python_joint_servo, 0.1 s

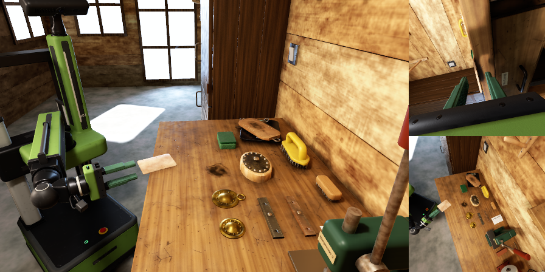R joints 23 25 90 -94 0, 635 31 3, 33 95 0, 0 0 -100, 40. Torso joints 383. Camera 1275 -345 495, -58 68 -46, 76 65 0
arm.servo_j([0.398, 0.025, 1.570, -1.637, -0.004])
arm.gripper.move(0.040)
torso.move(0.383)

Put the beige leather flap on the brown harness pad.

arm.servo_j([0.386, 0.023, 1.570, -1.625, -0.004])
arm.gripper.move(0.033)
